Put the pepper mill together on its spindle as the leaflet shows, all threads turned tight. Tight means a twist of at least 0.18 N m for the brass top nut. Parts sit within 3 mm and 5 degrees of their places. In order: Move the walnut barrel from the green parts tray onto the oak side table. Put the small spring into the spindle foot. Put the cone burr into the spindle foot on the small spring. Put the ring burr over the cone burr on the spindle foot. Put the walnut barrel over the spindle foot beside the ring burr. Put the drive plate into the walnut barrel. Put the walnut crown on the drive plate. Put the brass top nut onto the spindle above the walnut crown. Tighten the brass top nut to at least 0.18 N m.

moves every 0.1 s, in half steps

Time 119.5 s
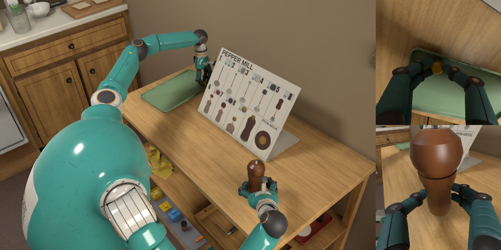C539 R537722443494537593600500507042t500470645i512528646m488532646e490742353 L498728614500600500449500414017t500517645i512483646m488483646e435662577

R500504500 L495404486t500491497i500507498m500508498e486462495
R500506500 L488392469e478456496
R500508500499500502500 L481388448500498500500t500489496i500508497m500509497
L476392435499494502500t500487495i500510497m500511496
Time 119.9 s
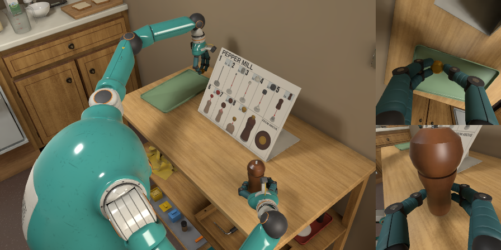C539 R537723443494537593600499507042t500470645i512528646m488532646e489742353 L496706607501600500449500414017t500517645i512483646m488483647e429654577

R500508500 L476396422499490502500t500486494i500511496m500512495
L478406412499488502500
L480412406499486502500m500511496
L484418398499486502500
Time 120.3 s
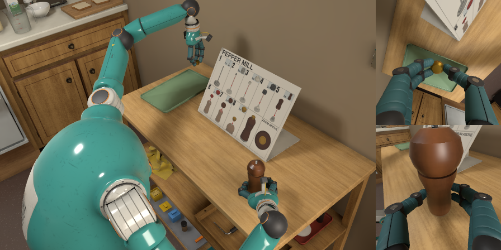C539 R537723443494537593600499507042t500470645i512528646m488532646e490742353 L492685589501600500457500410016t500517645i512483646m488484646e422649576

L488426392499484502500
L495434386498484503500e515468486
L502440384498484503500
L508446379499482502500
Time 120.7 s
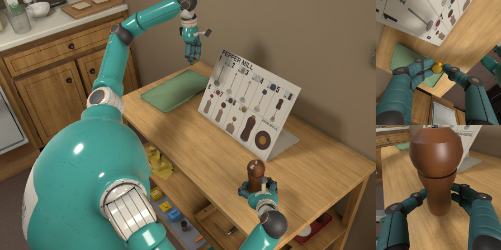C539 R537723443494537593600499507042t500470645i512528646m488532646e490742353 L491672568500600500467500406016t500517645i512483646m488483646e425643574

L513456378497482500500
L517462376497482500500
L520468376499482502500
L523474375499482502500e561456455
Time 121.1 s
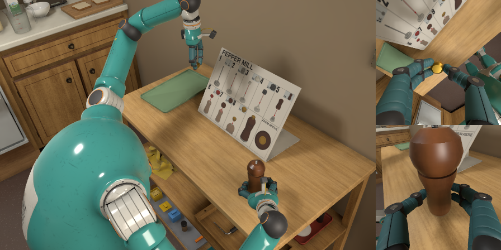C539 R537723443494537593600499507042t500470645i512528646m488532646e490742353 L494662542501600501480501402016t500517645i512483646m488483646e436636568

L529478374497480500500
L533484375497480500500
L536492375499482502500
L542500377499482502500
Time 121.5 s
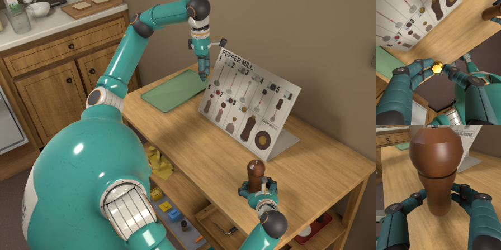C539 R537723443494537593600499507042t500470645i512528646m488532646e490742353 L503658511500600501495501400016t500517645i512483646m488483646e451627555

L545508379497482500500e564474423
L552520384497484500500e562480419
L557530390498486499500
L563544395498486499500
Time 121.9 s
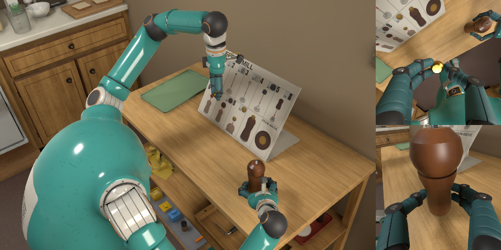C539 R537723443494537593600499507042t500470645i512528646m488532646e490742353 L514661486500600500508500400016t500517645i512483646m488483646e466623538

L567556403500486500500
L570566410500486500500
L570572415498488499500e554532418
L566574422e546536422
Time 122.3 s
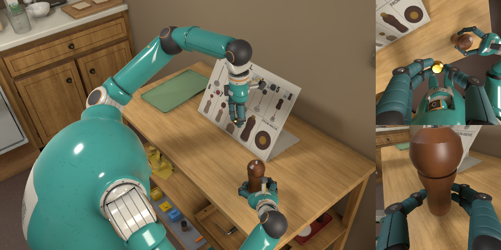C539 R537723443494537593600499507042t500470645i512528646m488532646e490742353 L529674466499600500518500402016t500517645i512483646m488483646e479628519

L557572427498498499500e540538423
L542562434498498499500
L527550440
L516536455
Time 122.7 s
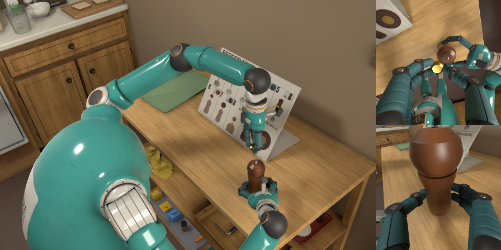C539 R537723443494537593600500507042t500470645i512528646m488532646e490742353 L538688452500600500519500402016t500517645i512483646m488483646e486636503

L510526470
L505514486
L502504497
hold
hold
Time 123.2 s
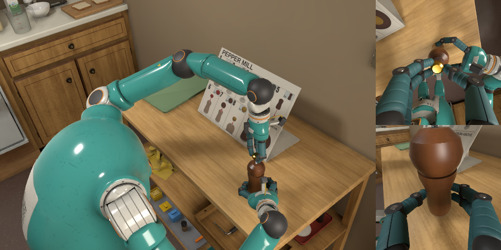C539 R537723443494537593600499507042t500470645i512528646m488532646e490742353 L539691447500600500519500402016t500517645i512483646m488483646e488639500

L501500498
L502502494
L500506493
L500510497
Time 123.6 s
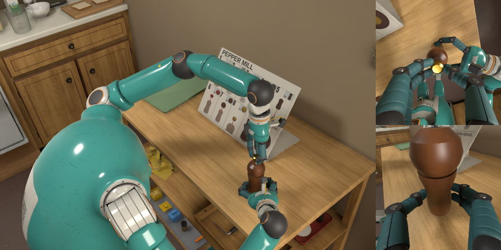C539 R537723443494537593600499507042t500470645i512528646m488532646e490742353 L540692446500600500519500402016t500517645i512483646m488483646e488639499

L502510501
L502510501
L500510500
L500508500
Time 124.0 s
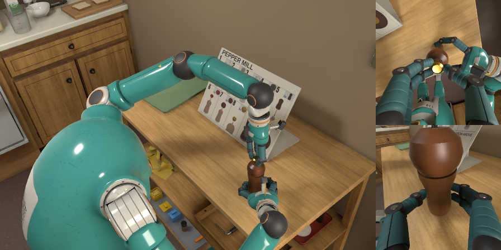C539 R537723443494537593600499507042t500470645i512528646m488532646e490742353 L540694447500600500519500402016t500517645i512483646m488483646e488640500

L501506498
hold
L500502500
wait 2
L500502500500548500500
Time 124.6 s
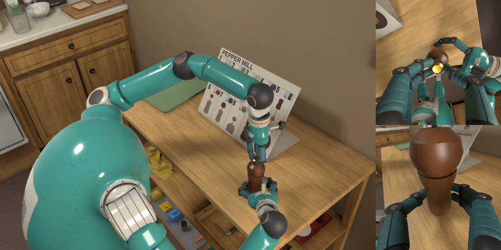C539 R537723443494537593600499507042t500470645i512528646m488532646e490742353 L540694447500600500519500402016t500517645i512483646m488484646e488640500

L500502500498596499500e505508504
L500502500498614499500
L499502502500614497500
L499502502500614497500
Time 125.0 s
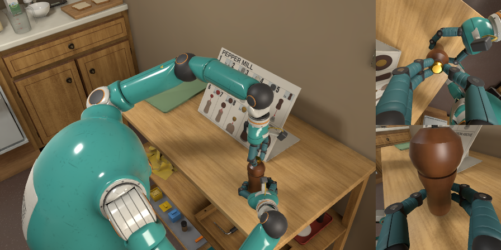C539 R537723443494537593600499507042t500470645i512528646m488532646e489742353 L539695447500600500445500416016t500517645i512483646m488484646e489643501

L500500500500616497500e504512505
L500500500498614499500
L502500501498616499500
L502500501500614497500e504512505
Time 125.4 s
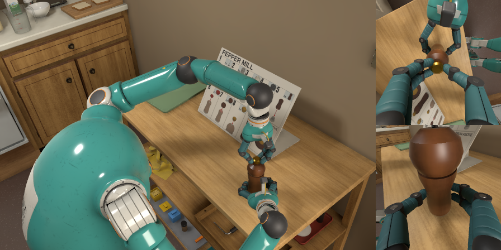C539 R537723443494537593600500507042t500470645i512528646m488532646e490742353 L539695447500600500403500476016t500517645i512483646m488484646e491646502

L502500501500614497500
L502500501500616497500e503510502
L502500501500616497500
L502500501500614497500e504506498
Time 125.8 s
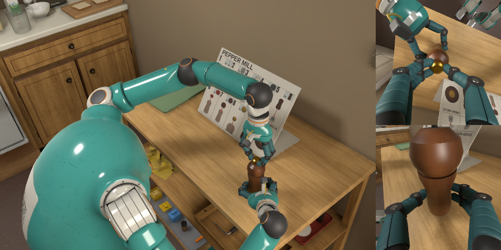C539 R537723443494537593600500507042t500470645i512528646m488532646e490742353 L539695447500600500425500566016t500517645i512483646m488484646e491649503

L503500500500614497500
L503500500500614497500
L503500500500614497500e504510498
L503500500500614497500
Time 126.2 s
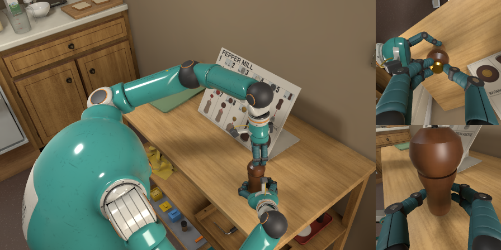C539 R537723443494537593600500507042t500470645i512528646m488532646e489742353 L539695448500600499490501599016t500517645i512483646m488484646e492651503

L503500500500614497500e502506497
L501500498500614497500
L502500497501614496500
L502500497500616497500e500504497
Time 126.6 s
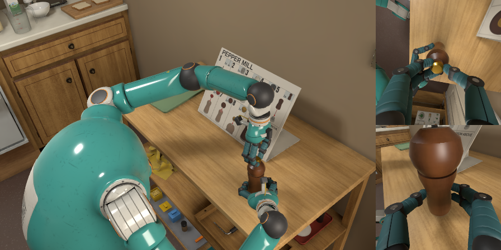C539 R537723443494537593600500507042t500470645i512528646m488532646e489742353 L540695447500600499568500573016t500517645i512483646m488484646e493653502

L501500498500614497500
L501500498500614497500
L501500498500614497500e502506497
L500500497500614497500
